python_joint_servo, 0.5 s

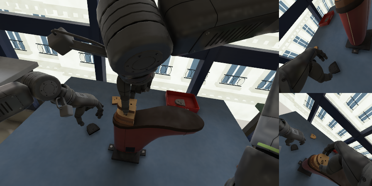R joints -10 141 57 131 107 -91 116, 370 -203 250, 0 -1 -100, 74 -67 1, 39, tips 15 18 124, 24 70 126, 7 73 125, -10 43 56, -22 42 51. L joints 100 7 -89 74 100 -56 -18, 524 -136 64, 0 0 -100, -13 99 0, 53, tips 15 -13 124, 24 -80 125, 6 -81 125, -10 -40 66, -21 -39 59. Torso joints 171. Base. Camera 158 -55 483, 59 -52 -61, -59 -80 11
right.servo_j([-0.168, 2.464, 0.996, 2.290, 1.863, -1.588, 2.018])
right.gripper.move(0.039)
right.move_thumb(0.015, 0.018, 0.124)
right.move_index(0.024, 0.070, 0.126)
right.move_middle(0.007, 0.073, 0.125)
right.move_ring(-0.010, 0.043, 0.056)
right.move_little(-0.022, 0.042, 0.051)
left.servo_j([1.738, 0.115, -1.549, 1.292, 1.741, -0.970, -0.321])
left.gripper.move(0.053)
left.move_thumb(0.015, -0.013, 0.124)
left.move_index(0.024, -0.080, 0.125)
left.move_middle(0.006, -0.081, 0.125)
left.move_ring(-0.010, -0.040, 0.066)
left.move_little(-0.021, -0.039, 0.059)
torso.move(0.171)
base.move(0.000, 0.000, 0.000)

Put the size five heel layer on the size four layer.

right.servo_j([-0.184, 2.460, 1.004, 2.292, 1.859, -1.591, 2.025])
right.gripper.move(0.024)
right.move_thumb(0.016, 0.026, 0.123)
right.move_index(0.023, 0.065, 0.125)
right.move_middle(0.006, 0.071, 0.124)
right.move_little(-0.021, 0.042, 0.051)
left.servo_j([1.737, 0.116, -1.549, 1.293, 1.741, -0.969, -0.320])
left.move_index(0.024, -0.081, 0.125)
left.move_ring(-0.010, -0.041, 0.065)
